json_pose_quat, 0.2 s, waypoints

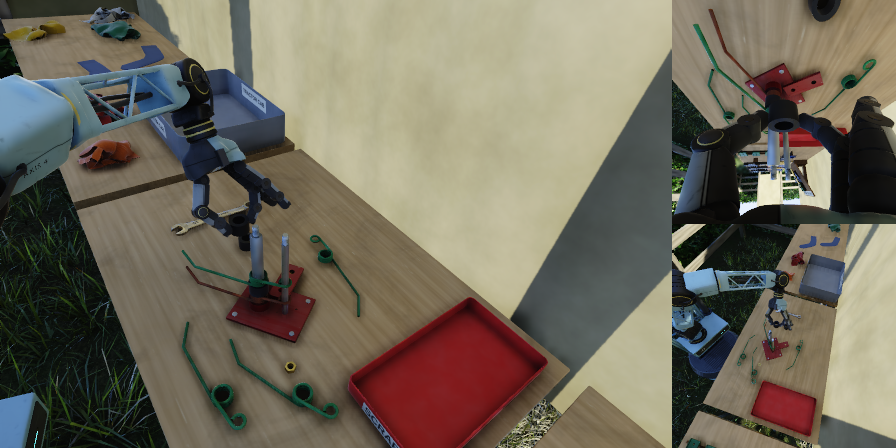R 595 365 176, 25 -42 -87, 92 38 8, 35, tips 0 -31 175, 30 102 174, 0 27 177, -30 100 175. Base. Camera 535 -293 716, 30 71 -64, 94 -33 9
{"arm": {"position": [0.595, 0.365, 0.176], "rotation": [0.229, 0.545, 0.800, -0.105], "gripper": 0.035, "thumb": [0.000, -0.031, 0.175], "index": [0.030, 0.102, 0.174], "middle": [0.000, 0.027, 0.177], "ring": [-0.030, 0.100, 0.175]}, "base": [0.000, 0.000, 0.000]}

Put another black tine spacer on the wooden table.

{"arm": {"position": [0.591, 0.386, 0.117], "rotation": [0.214, 0.619, 0.745, -0.127], "gripper": 0.020, "thumb": [0.000, -0.010, 0.168], "index": [0.030, 0.108, 0.170], "middle": [0.000, -0.004, 0.165], "ring": [-0.030, 0.099, 0.175]}}
